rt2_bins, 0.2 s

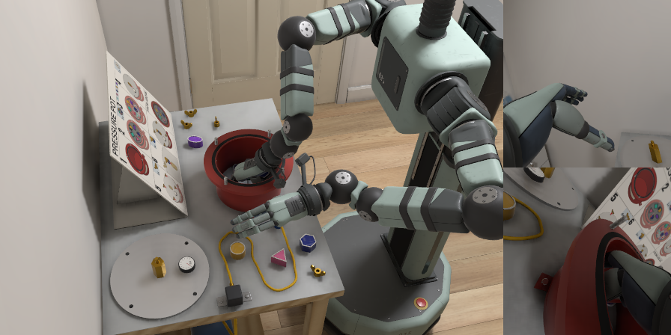R 499 50 35, -2 2 -100, 94 -34 -3, 32, tips 12 16 104, 20 60 106, 5 61 105, -8 36 46. L 550 312 263, 80 -20 -57, -56 -59 -58, 81, tips 13 10 103, 18 -89 104, 3 -90 105, -11 -90 102. Base. Camera 677 952 1101, -14 -67 -73, -98 21 0

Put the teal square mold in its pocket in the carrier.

0 128 128 128 128 128 128 133 128 127 128 128 130 128 128 129 128 128 127 132 128 128 128 128 128 128 0 128 128 128 128 128 128 128 128 128 128 128 128 128 128 128
